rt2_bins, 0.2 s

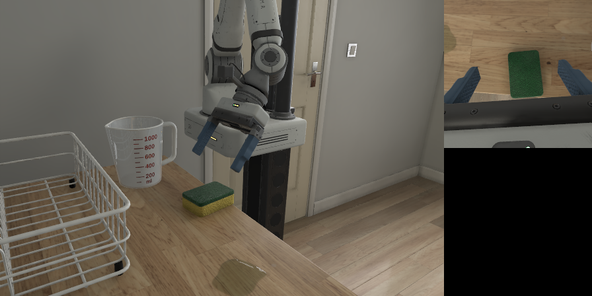R 360 435 110, 63 9 -77, 14 -99 0, 110. Camera 707 981 352, -52 -79 -33, -84 54 2

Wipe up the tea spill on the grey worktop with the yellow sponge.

0 128 128 128 128 128 128 0
